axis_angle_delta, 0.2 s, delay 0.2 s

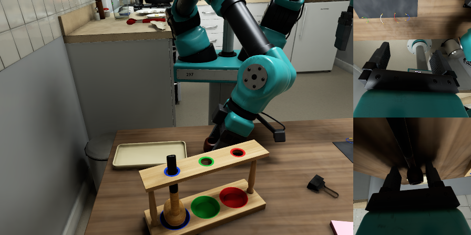R 744 -17 825, 5 -44 -90, 100 10 0, 58. L 641 282 1040, 0 0 -100, 0 -100 0, 94. Camera 1247 -13 1181, -86 -17 -49, -17 98 -4

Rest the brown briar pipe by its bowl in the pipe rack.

right position: 0.2 -0.1 -0.3; rotation: 0.00 0.21 0.98 0.5; gripper: 1.8
left position: 0.0 0.0 0.0
